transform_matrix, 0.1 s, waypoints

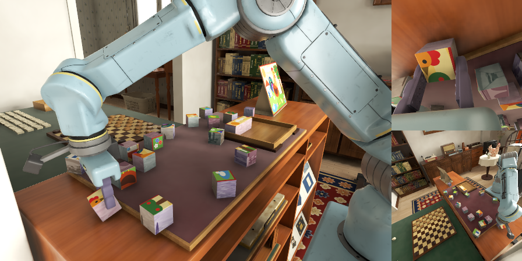R 511 358 41, -3 -7 -100, 97 -26 -1, 39. Base. Camera 125 559 309, 58 -74 -34, -78 -62 0
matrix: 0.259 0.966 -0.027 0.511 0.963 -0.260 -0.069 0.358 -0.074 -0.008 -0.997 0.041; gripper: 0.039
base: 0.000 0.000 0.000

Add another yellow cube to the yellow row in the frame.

matrix: 0.259 0.966 -0.025 0.511 0.963 -0.260 -0.066 0.358 -0.071 -0.007 -0.997 0.083; gripper: 0.029
